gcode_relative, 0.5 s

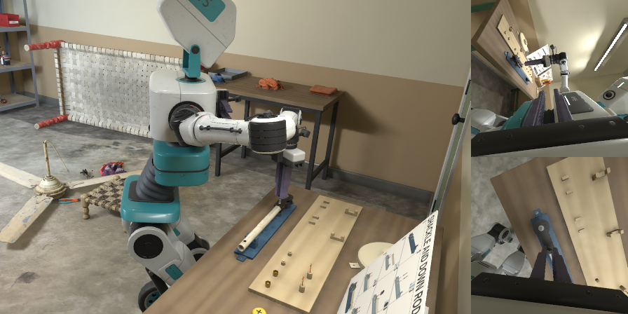R 356 -231 90, 0 0 -100, 38 -92 0, 14. L 232 149 240, 5 -100 0, -1 0 100, 24. Base. Camera -31 -1369 701, 18 91 -38, 98 -17 6

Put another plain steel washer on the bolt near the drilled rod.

T1 G91 G1 X0.1 Y-0.3 Z-11.7 A0.0 B0.0 C0.0 S9.5
